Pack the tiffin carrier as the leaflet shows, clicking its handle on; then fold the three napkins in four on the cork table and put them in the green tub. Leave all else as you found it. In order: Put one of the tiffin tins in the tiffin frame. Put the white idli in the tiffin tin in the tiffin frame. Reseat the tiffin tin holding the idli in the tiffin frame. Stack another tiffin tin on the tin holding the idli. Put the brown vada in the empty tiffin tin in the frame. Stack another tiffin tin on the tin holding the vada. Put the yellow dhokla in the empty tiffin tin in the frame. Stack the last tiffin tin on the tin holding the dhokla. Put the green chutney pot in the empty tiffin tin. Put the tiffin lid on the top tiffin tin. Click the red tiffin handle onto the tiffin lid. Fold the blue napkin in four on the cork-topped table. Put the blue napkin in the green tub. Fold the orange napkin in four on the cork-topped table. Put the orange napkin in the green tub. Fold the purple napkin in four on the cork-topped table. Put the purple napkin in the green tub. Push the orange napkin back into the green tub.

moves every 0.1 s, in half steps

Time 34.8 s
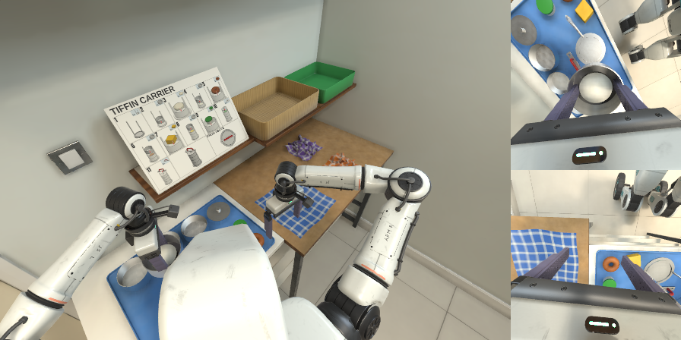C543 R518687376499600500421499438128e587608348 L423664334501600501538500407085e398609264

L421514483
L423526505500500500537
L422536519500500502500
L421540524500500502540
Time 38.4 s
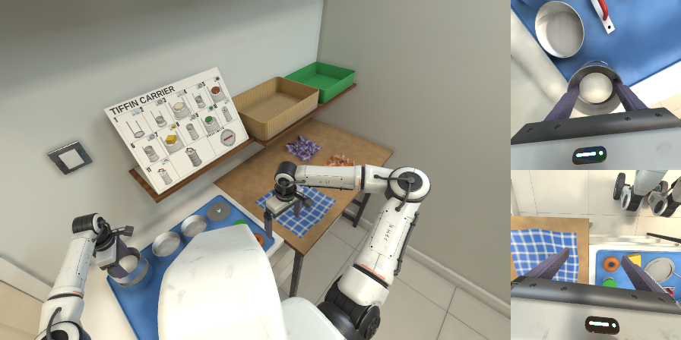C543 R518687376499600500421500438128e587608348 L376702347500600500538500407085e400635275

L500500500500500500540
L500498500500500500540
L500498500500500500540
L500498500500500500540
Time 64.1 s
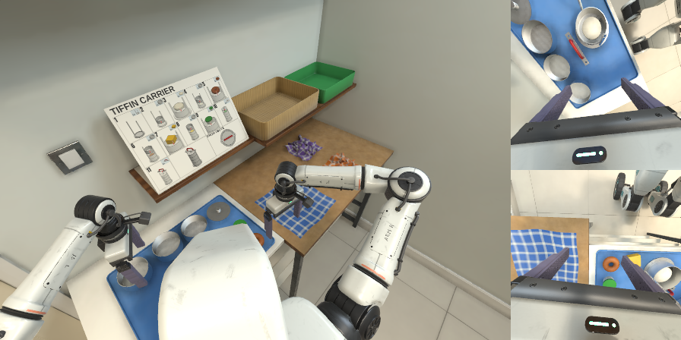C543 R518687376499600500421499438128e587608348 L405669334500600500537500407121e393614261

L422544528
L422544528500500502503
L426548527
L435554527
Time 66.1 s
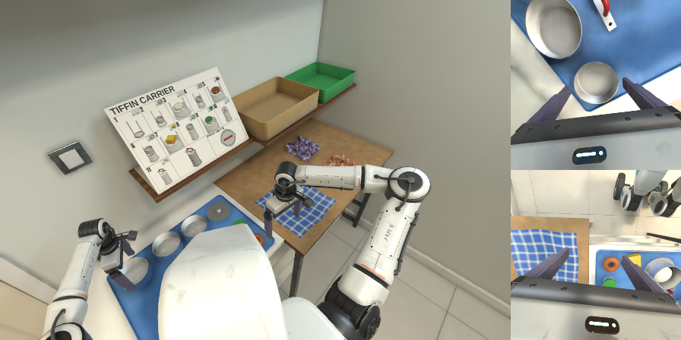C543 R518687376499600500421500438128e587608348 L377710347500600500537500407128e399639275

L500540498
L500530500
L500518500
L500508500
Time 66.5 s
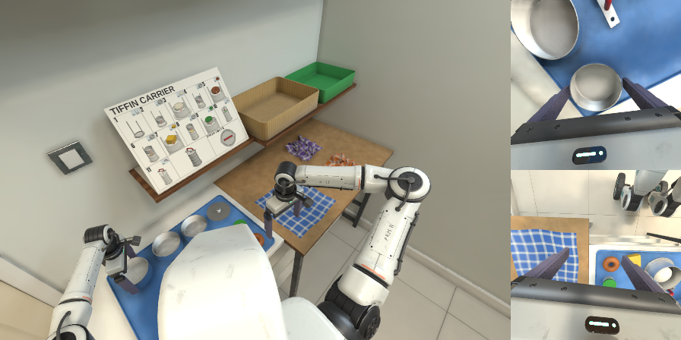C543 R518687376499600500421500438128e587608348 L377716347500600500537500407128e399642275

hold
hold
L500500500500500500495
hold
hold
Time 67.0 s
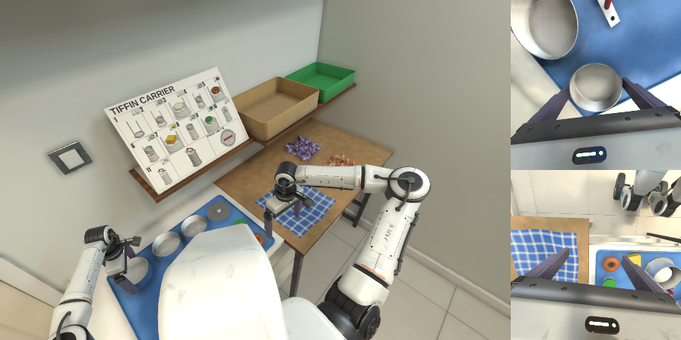C543 R518687376499600500421500438128e587608348 L376717347500600500537500407123e399643275

hold
L500500500500500500495
hold
L500500500500500500495
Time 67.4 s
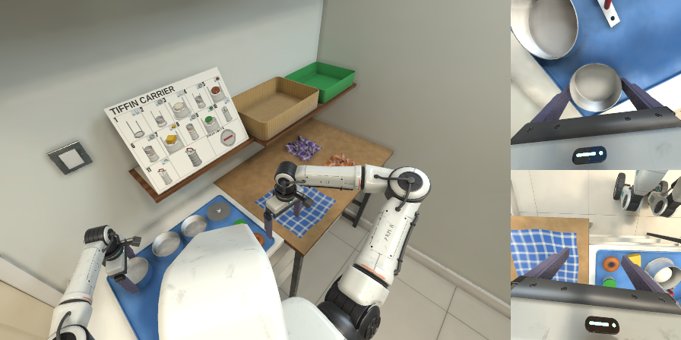C543 R518687376499600500421500438128e587608348 L376717347500600500537500407113e399643275

hold
L500500500500500500495
hold
L500500500500500500495
hold
L500500500500500500504
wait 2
L500484500
L502466500
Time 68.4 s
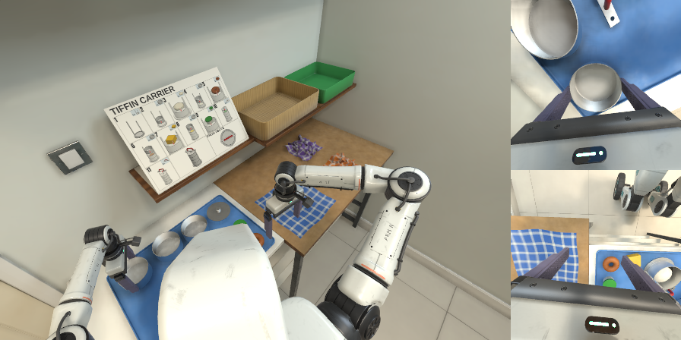C543 R518687376500600500421500438128e587608348 L376716347500600500537500407112e399642275

L504442499
L505424497
L508414492
L513412486
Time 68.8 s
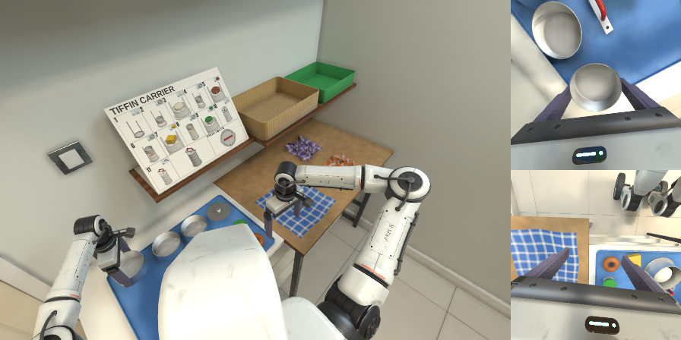C543 R518687376499600500421500438128e587608348 L378700346500600500537500407112e397634273

L519410485
L523412484e497446480
L530420480
L540426478
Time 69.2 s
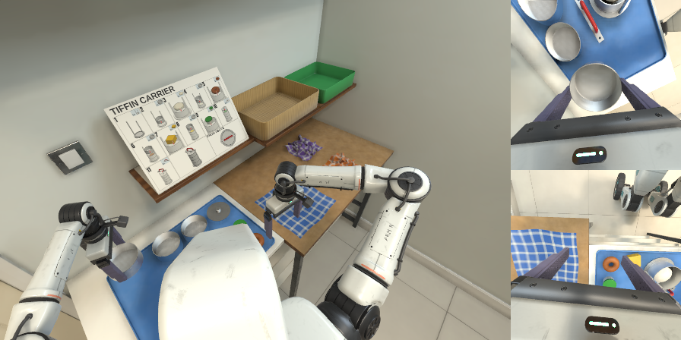C543 R518687376499600500421499438128e587608348 L383681342500600500537500407112e396622268

L551432475
L561436472
L563438472
L564440474
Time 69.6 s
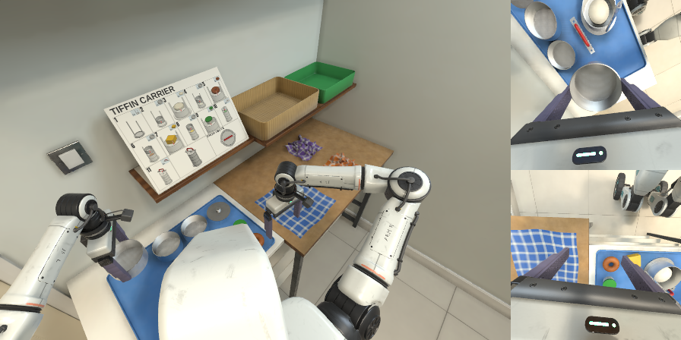C543 R518687376499600500421500438128e587608348 L395666336499600500537501407112e394614262

L565444478
L566450484
L572464499
L578478514
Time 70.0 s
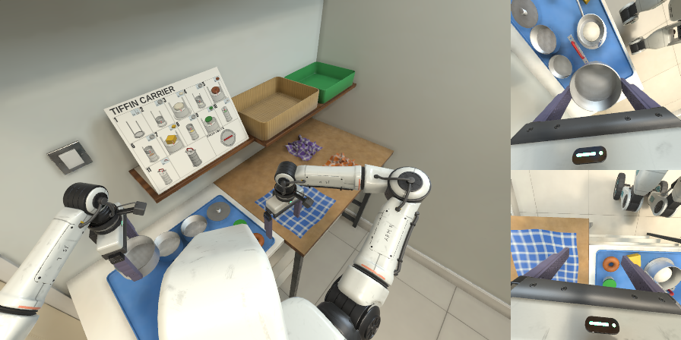C543 R518687376500600500421500438128e587608348 L410655333500600500537500407112e397607261

L581490527
L582498533
L583500537
L583498537
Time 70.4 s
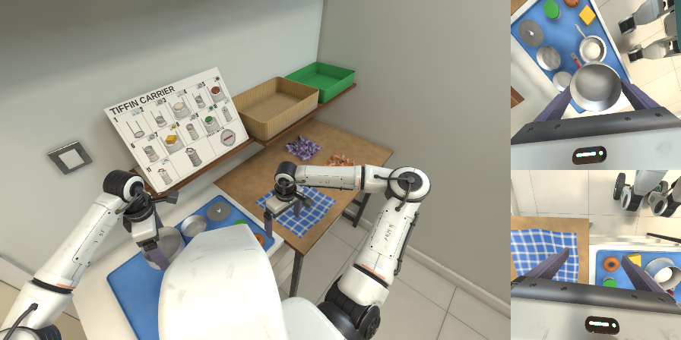C543 R518687376500600500421500438128e587608348 L429654339500600499537500407112e407606270

L577500534
L567500529
L549500521
L530500513
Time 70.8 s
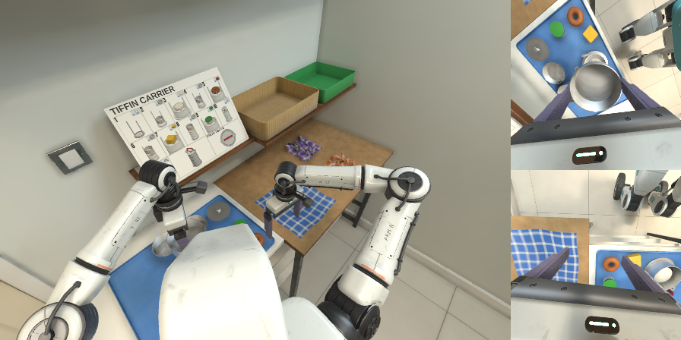C543 R518687376500600500421500438128e587608348 L443654346500600499537500407112e418606278

L514498507
hold
L500500500
hold
hold
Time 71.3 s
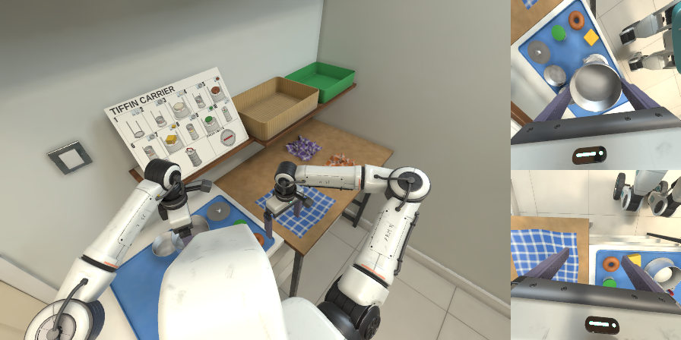C543 R518687376499600500421500438128e587608348 L445654347500600500537500407112e420606279

L500508500e497496497
L500518500
L498530500
L498542500
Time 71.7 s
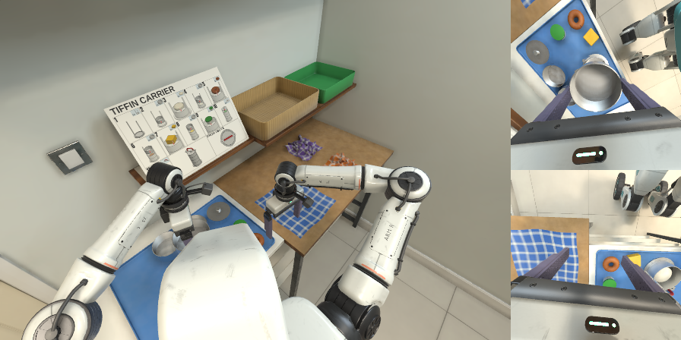C543 R518687376499600500421500438128e587608348 L445658347500600500537500407112e418607278

L500548500
L502548500
L500548500
L498550499
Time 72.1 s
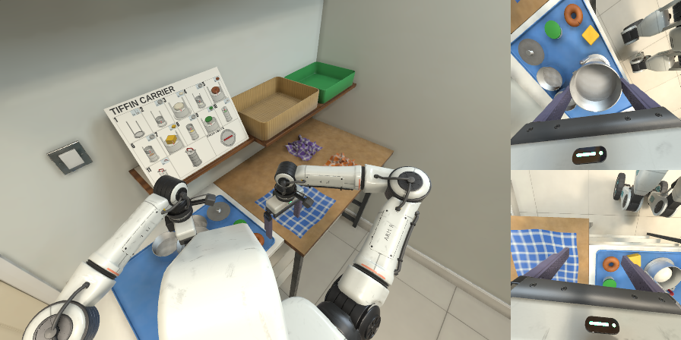C543 R518687376499600500421499438128e587608348 L445669347500600500537500407112e415611279

L500550500
L502550500
L500550500
L500550500
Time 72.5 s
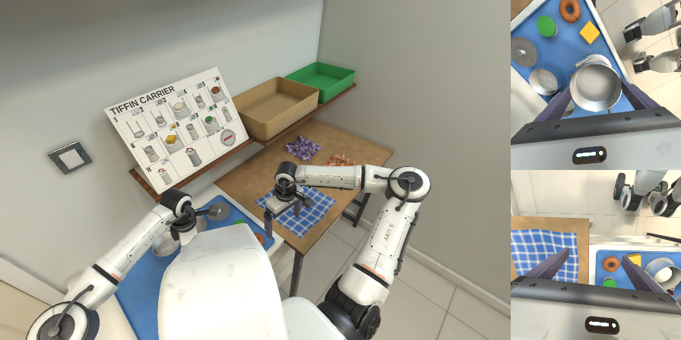C543 R518687376499600500421499438128e587608348 L445681347500600500537500407112e412616279

L500550500
L500548500
L502548500
L500548500
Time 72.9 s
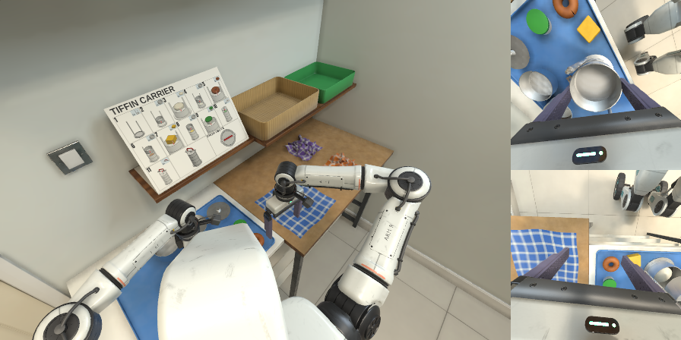C543 R518687376499600500421500438128e587608348 L446692347500600500537500407112e410621280

L500546500
L500540500
L500528500
L500516500
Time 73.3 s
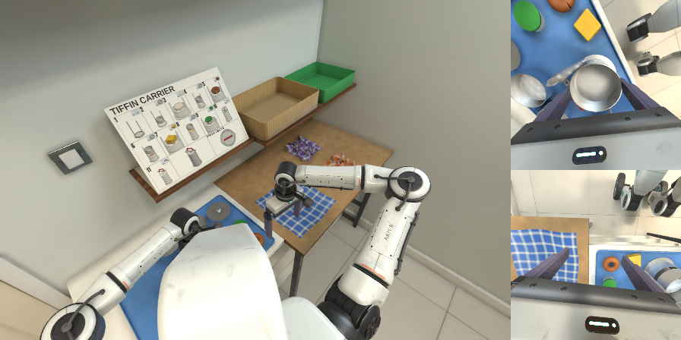C543 R518687376499600500421500438128e587608348 L445701347500600500537500407112e410626281

L500508500
hold
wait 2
L500500500
L500504500
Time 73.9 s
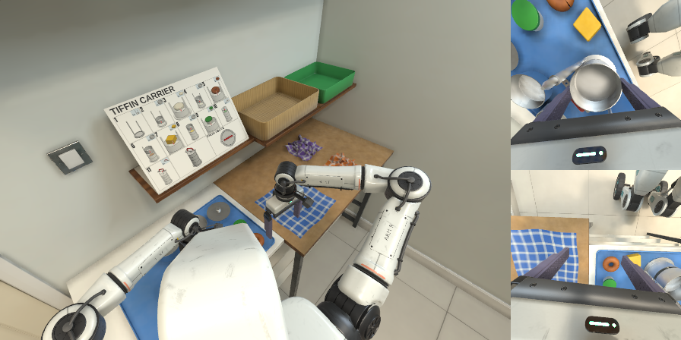C543 R518687376499600500421500438128e587608348 L445702347500600500537500407112e409626281

L500508500
L500508500
L500510500
L500510500
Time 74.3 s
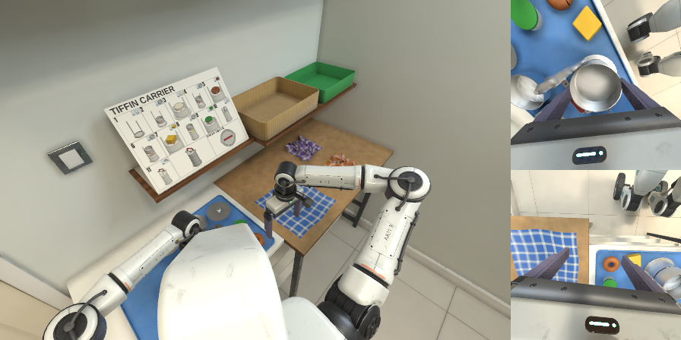C543 R518687376499600500421500438128e587608348 L445704347500600500537500407112e409627281

L500506500
L500504500
hold
hold
L500502500500500500516
L500500500
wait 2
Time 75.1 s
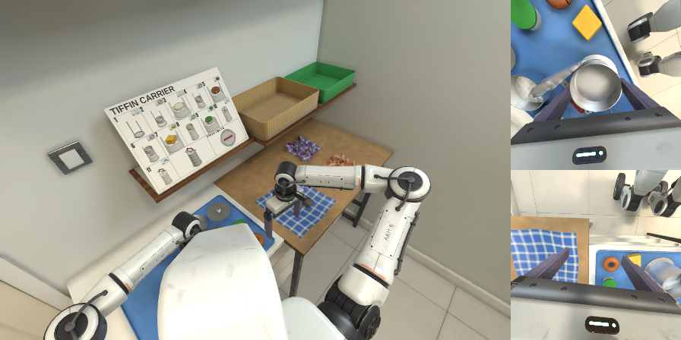C543 R518687376499600500421500438128e587608348 L445705347500600500537500407112e409628281

hold
hold
hold
hold
L500484500
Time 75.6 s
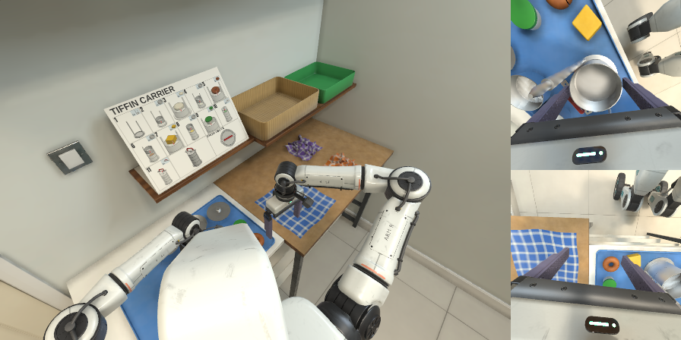C543 R518687376499600500421500438128e587608348 L445704347500600500537500407128e409628281

L500466500e503476495
L500444500
L502426500
L500414500
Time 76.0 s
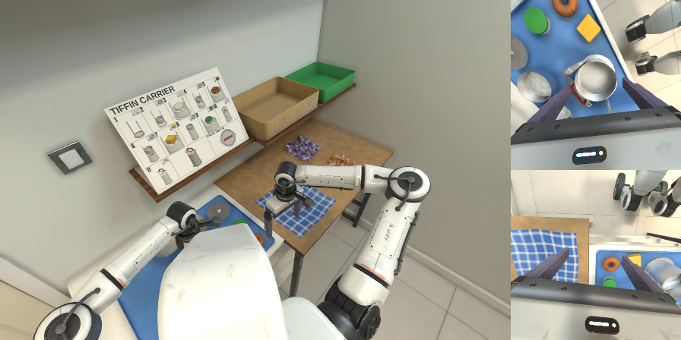C543 R518687376499600500421500438128e587608348 L445690347500600500537500407128e410621280

L500412500
L500410500
L500412498
L492422494500498500500
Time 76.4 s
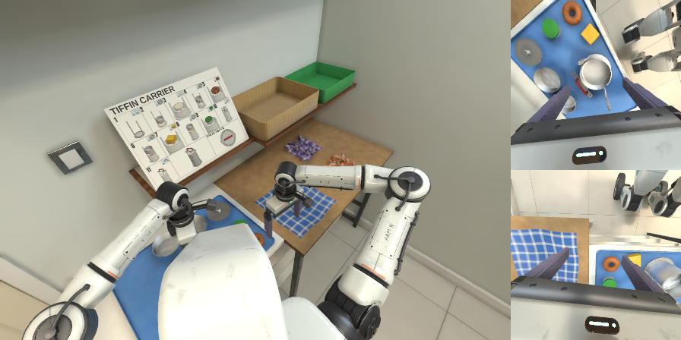C543 R518687376499600500421500438128e587608348 L445671346500600500537500407128e413613279

L478434487500494500500
L458458471500488500500
L438480460500482500500
L429492454500480500500
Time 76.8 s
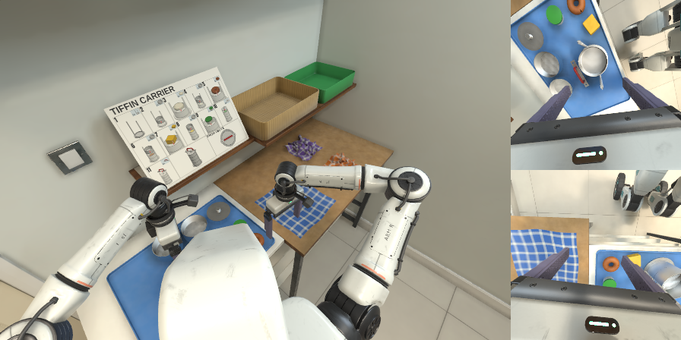C543 R518687376499600500421499438128e587608348 L435662339500600501547501412128e408608272

L426496452498478500500e447494443
L427500454500478498500e451494444
L433502461501478498500
L439508472503474497500
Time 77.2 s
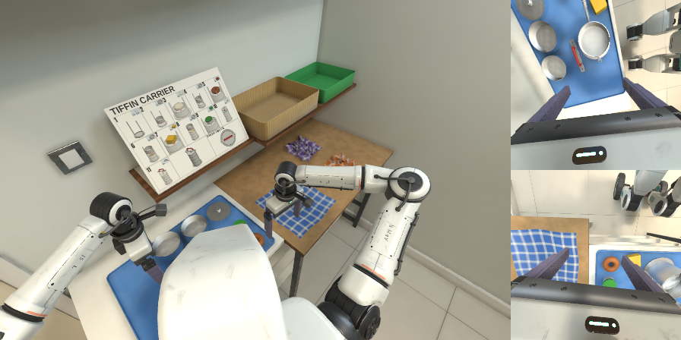C543 R518687376499600500421499438128e587608348 L419663330501600502562501421128e396607260

L445514485505472495500
L448516490507470494500
L448518490507470494500
L448516490507472494500
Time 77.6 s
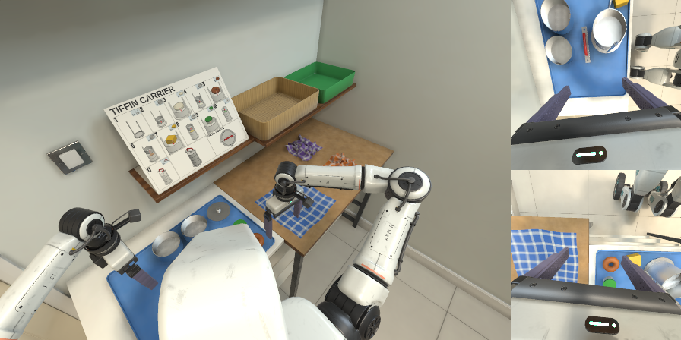C543 R518687376499600500421499438128e587608348 L407666328505600508578501438128e388610251

L448516490509472496500
L449516492509470496500
L451516492509470494500
L453516493507474494500
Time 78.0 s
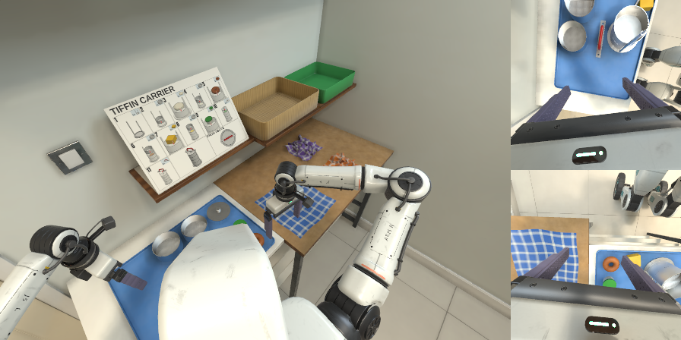C543 R518687376499600500421499438128e587608348 L396670326507598516590501457128e383614242

L459514492505478495500
L470508495505482497500
L481504497504488499500
L491502498
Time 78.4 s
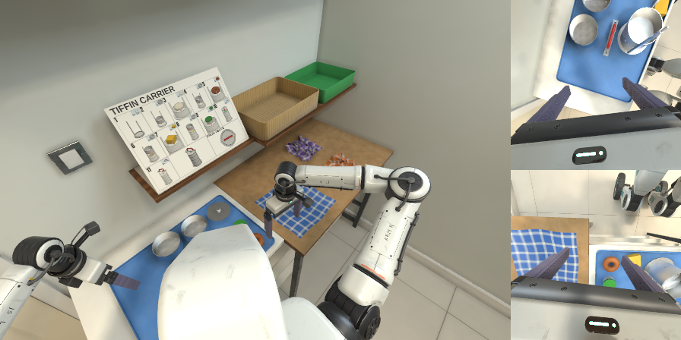C543 R518687376499600500421500438128e587608348 L390671325507598520595500468128e380616237

hold
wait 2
R502500501500502500500
R505498503500504500500
R510498506500506502500
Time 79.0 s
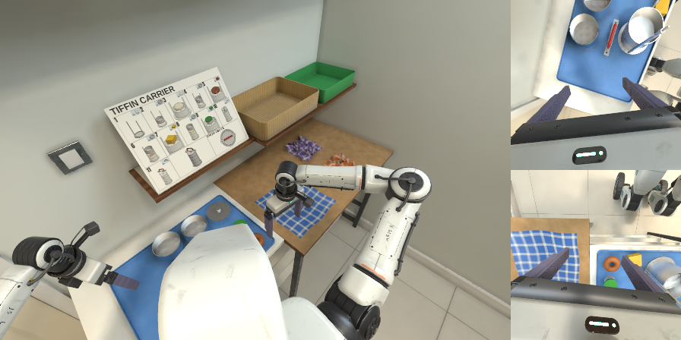C543 R519687376499600500420499440128e588608348 L390672325507598520595500468128e380616237

R515498509500508502500e515506492
R517498510499512502500e516504490
R519496510499514504500e520508489
R523498511499516504500e525510485
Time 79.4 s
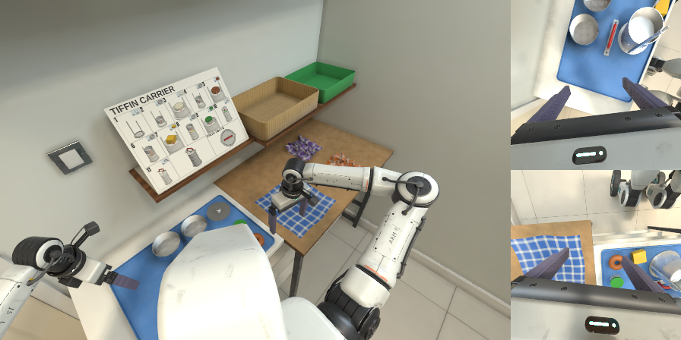C543 R523686378496600500415497448128e592610346 L390671325507598520595500468128e380616237

R525500510499516504500e525514485
R525500510499518504500e526520487 L500502500
R525502508498520507500e528524487
R522506507496520507500e528526487
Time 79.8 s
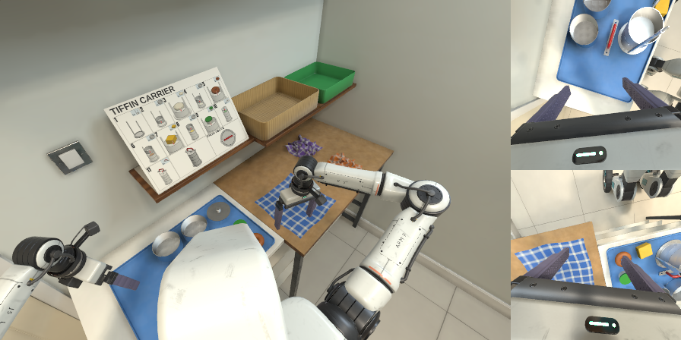C543 R529687380491600499408491461128e598614343 L390672325507598520595500468128e380616237

R520508505494520508500e522530490
R517510504494520508500e522534490
R513514503494520510500e522538490
R508516500492520510500e519540493
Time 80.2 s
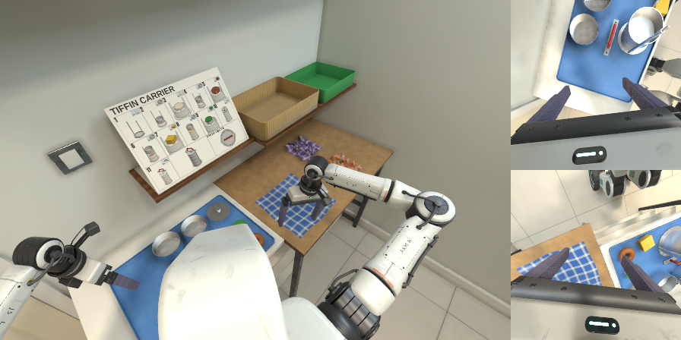C543 R532689381483598496404483476128e603622340 L390672325507598520595500468128e380616237

R501518496490518509500e514544499
R492520494488514509500e509550504
R484520494488512509500e504548507
R478520493490510509500e500548510
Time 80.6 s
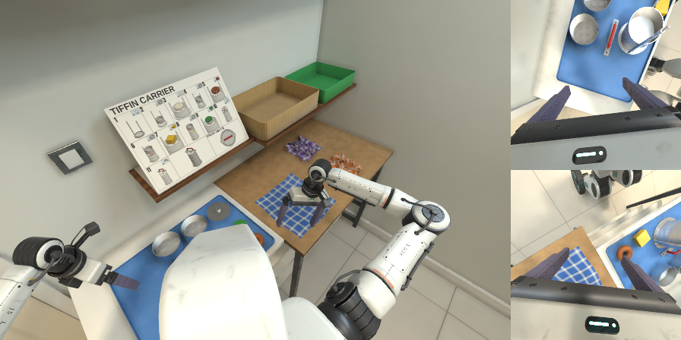C543 R530694380475596489404474489128e605633341 L390672325507598520595500468128e380617237

R471520491489508507500e496548516
R465516490489506507500
R460514489489504505500
R456510488491502504500e474540529
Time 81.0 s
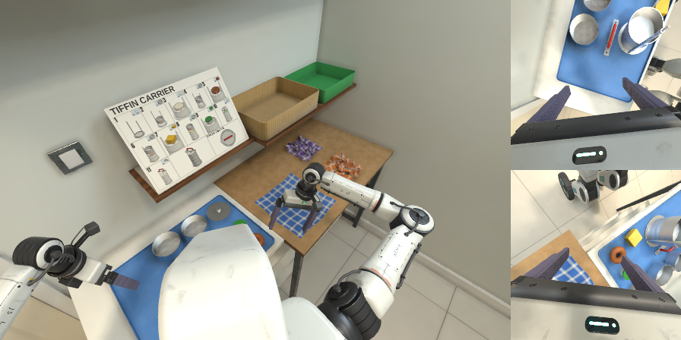C543 R521697378470594483405469495128e602643345 L390672325507598520595500468128e380616237

R452508489492500502500e470524528 Le500500500
R450504490494498500500e467512533
R448498490495496497500e458510537
R452496491497496497500e461504532
